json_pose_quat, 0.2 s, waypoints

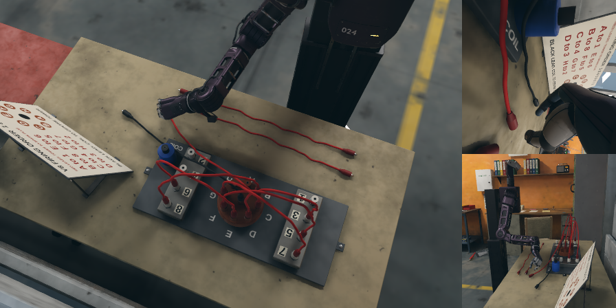R 242 -518 56, -51 -54 -67, 73 -69 0, 15, tips 12 20 104, 13 59 105, 5 36 62, -9 34 56, -18 33 50. Base. Camera 854 -160 1178, -40 -10 -91, -22 98 -1
{"arm": {"position": [0.242, -0.518, 0.056], "rotation": [0.159, 0.840, 0.362, -0.371], "gripper": 0.015, "thumb": [0.012, 0.020, 0.104], "index": [0.013, 0.059, 0.105], "middle": [0.005, 0.036, 0.062], "ring": [-0.009, 0.034, 0.056], "little": [-0.018, 0.033, 0.050]}, "base": [0.000, 0.000, 0.000]}

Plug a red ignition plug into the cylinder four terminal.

{"arm": {"position": [0.238, -0.522, 0.033], "rotation": [0.163, 0.837, 0.365, -0.373], "gripper": 0.016, "thumb": [0.013, 0.019, 0.104], "index": [0.012, 0.060, 0.105], "middle": [0.005, 0.037, 0.062]}}
